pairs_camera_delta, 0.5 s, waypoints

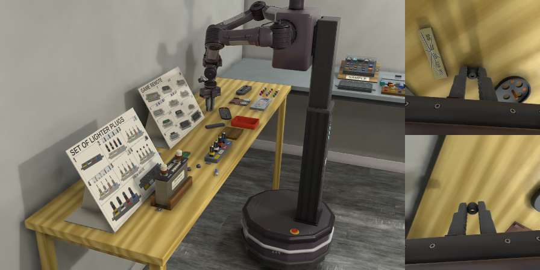R 59 -350 2715, 0 92 40, 98 -8 20, 17. L 42 -147 2471, -1 92 40, 85 -20 49, 17. Base. Camera 1661, 1 -92 -40

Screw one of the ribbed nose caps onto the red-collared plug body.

R: position x=+0 y=+0 z=+0 grip=-4 | L: position x=+0 y=-70 z=-30 rotation rx=+0.2 ry=-15.3 rz=-6.8 grip=-5 | base forward=+0 left=+1 turn_left=+0.0
